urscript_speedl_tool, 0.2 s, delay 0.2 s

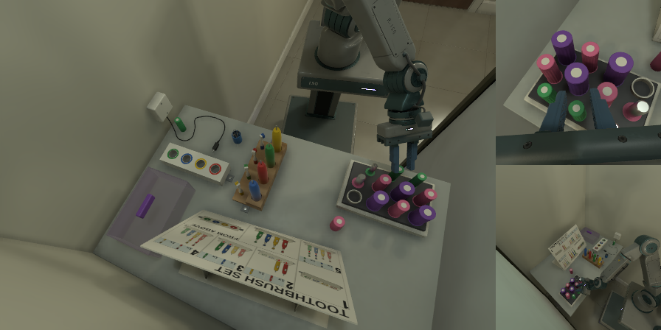R 331 650 281, 11 73 -68, -99 1 -15, 29. Camera 775, -10 90 43, 99 11 0

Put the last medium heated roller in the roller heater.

speedl(in_tool([0.083, 0.190, 0.078, -0.22, -0.01, 0.20]), a=5)
rq_move(125)
